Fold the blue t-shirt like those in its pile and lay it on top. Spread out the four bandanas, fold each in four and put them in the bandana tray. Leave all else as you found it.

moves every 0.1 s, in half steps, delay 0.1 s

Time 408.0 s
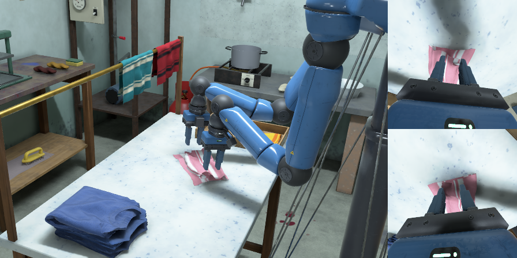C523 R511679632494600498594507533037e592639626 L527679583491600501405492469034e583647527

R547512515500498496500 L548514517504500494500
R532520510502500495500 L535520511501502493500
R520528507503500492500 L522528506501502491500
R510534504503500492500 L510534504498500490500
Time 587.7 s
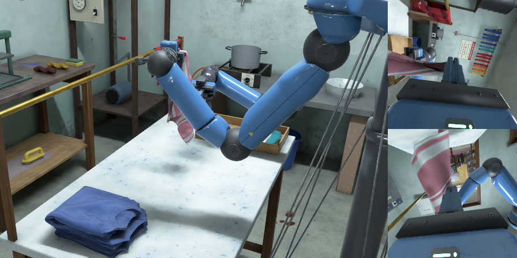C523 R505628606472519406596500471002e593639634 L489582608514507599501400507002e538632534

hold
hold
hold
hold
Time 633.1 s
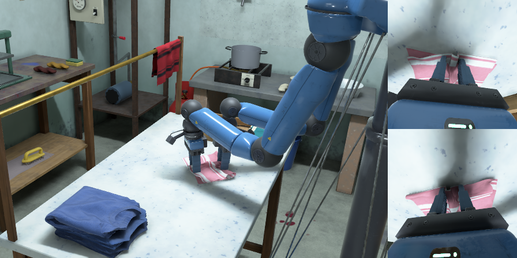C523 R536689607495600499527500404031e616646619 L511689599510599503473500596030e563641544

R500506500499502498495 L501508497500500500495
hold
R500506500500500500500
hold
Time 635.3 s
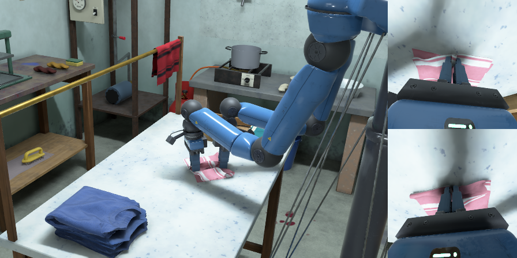C523 R536689607495600499527500404008e616646619 L511689599510599503473500596011e563641544

R501506502499500498504 L502508499499500498503
hold
hold
hold
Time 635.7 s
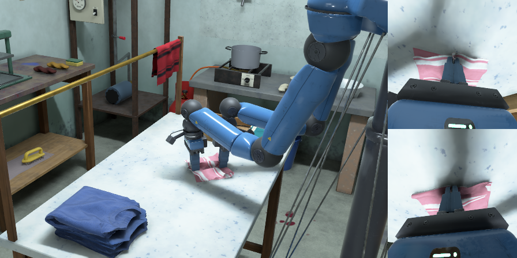C523 R535689607495600499527500404004e616646619 L510689599510599503473500596004e563641544

R498500501 L498500501500500500500
hold
hold
hold
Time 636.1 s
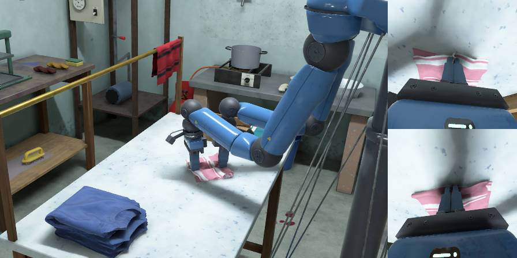C523 R535689607496600499527500404006e616646619 L510689599510599503473500596004e563641544

hold
R500500500500500500497
L500502500500500500495
hold
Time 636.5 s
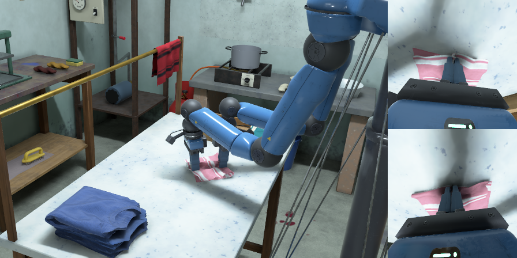C523 R535689607495600499527500404006e616646619 L510689599510599503473500596004e563641544

hold
hold
hold
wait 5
R500492500500498500500 L500494500500498500500
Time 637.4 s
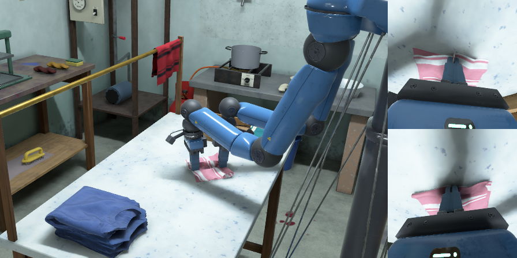C523 R535689607495600499527500404003e616646619 L510689599510599503473500596003e563641544

R500484500499496503500 L499484498500496500500
R499472498499494503500 L497472497500494500500
R498462496500494504500 L494464496500494500500
R493454494500496506500 L491456495502498506500
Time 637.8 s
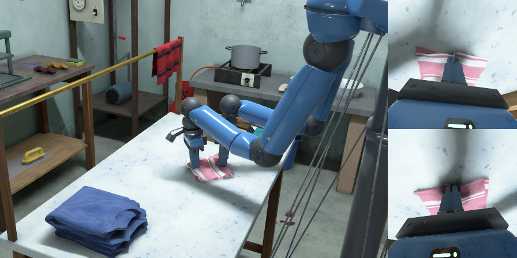C523 R535686607494600498530500404003e616646619 L510686599510599503470500595003e562641544

R490450491503500507500 L488450492503500512500
R486448488505502511500 L485448489505500517500
R481450486503502512500 L481450486507500521500
R478456483502502510500 L479456485507502521500
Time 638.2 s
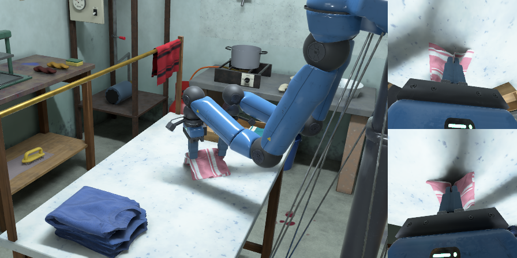C523 R532673605486599500530504405003e613646618 L507673597500600507470493595003e564642542

R476462480503504507500 L474464485505504517500
R473470477502506506500 L469470483505506511500
R468474475500508504500 L466472482503506507500
R466476471497508503500 L464476481502508506500
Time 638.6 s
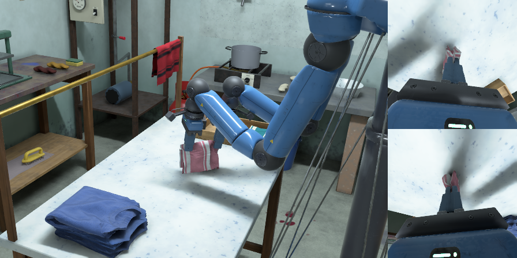C523 R527666601481598502527507404003e608645616 L502666594489599511474486595003e564642541

R465478469497510503500 L460480478504512505500
R465484469496512502500 L460484478504512505500
R468488470494510502500 L464488481502512504500
R473492477496508502500 L472494486499510503500
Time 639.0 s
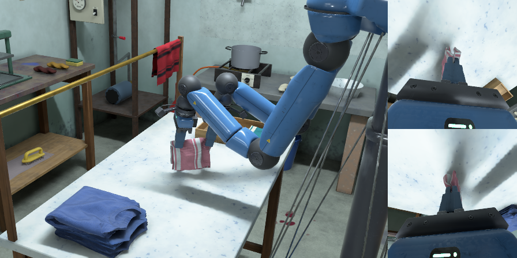C523 R519662594480598502519506402003e599642612 L493662589487598515482483597003e559641540

R482496484498506501500 L481496491501506502500
R492498492 L490498496
R499498498498500501500
hold
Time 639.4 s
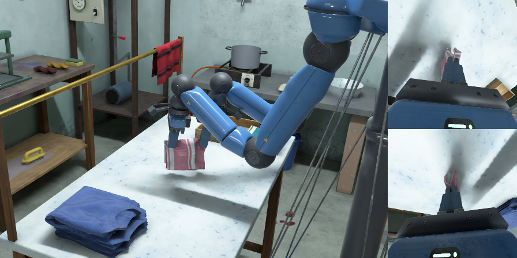C523 R515661590479598501515504401003e595640610 L489661586487598516487483598003e557640540

hold
hold
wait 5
B500500499
B500498491
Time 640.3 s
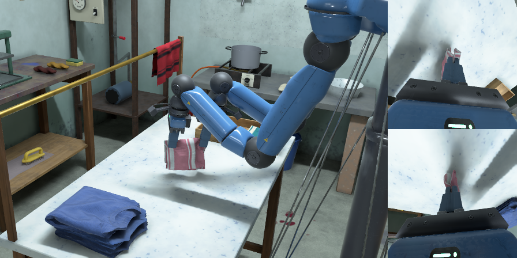C523 R515660590479598500515503401003e595640611 L489661587487598516487483598003e557640540

B501496477
B502494462
B503492450
B503490441
